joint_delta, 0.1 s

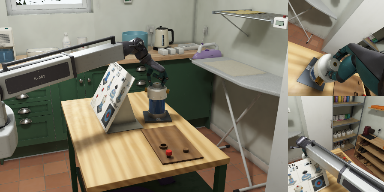R joints -15 95 243 -25 -68 43, 850 155 195, -1 0 -100, 91 -42 -1, 44, tips 14 17 122, 25 76 123, 6 76 123, -8 28 66, -17 31 57. Torso joints 677. Base. Camera 112 -1201 690, 41 84 -34, 90 -44 0

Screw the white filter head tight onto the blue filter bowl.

R540501484685588168501t500501500i500501500m500499500r500500504l499500506 B500500500
